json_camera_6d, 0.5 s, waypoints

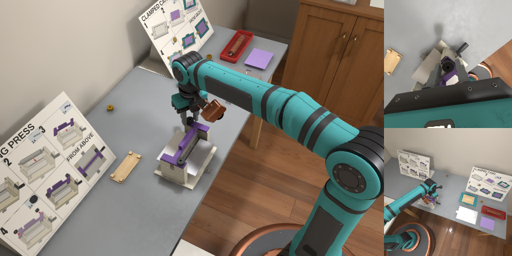R -7 -30 1191, 1 67 74, 88 -36 31, 34. Camera 1795, -1 -67 -75
{"arm": {"position": [-0.007, -0.030, 1.191], "rotation": [-0.474, -0.654, 0.590, 0.881, -0.357, 0.312], "gripper": 0.034}}

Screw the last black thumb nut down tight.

{"arm": {"position": [-0.007, -0.030, 1.191], "rotation": [-0.308, -0.706, 0.637, 0.951, -0.233, 0.202], "gripper": 0.000}}
